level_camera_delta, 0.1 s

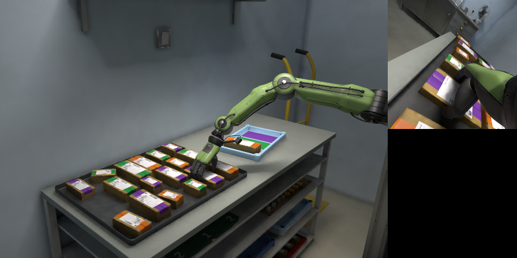R 58 653 1230, -6 100 5, -68 0 -73, 64, tips 15 8 124, 21 87 125, 4 87 125, -13 87 122. Base. Camera 1438, 1 34 94, 100 -2 0

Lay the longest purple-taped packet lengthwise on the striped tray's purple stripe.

R499482501496498496485t500517499i500489500m500494500r500498500 B500500500
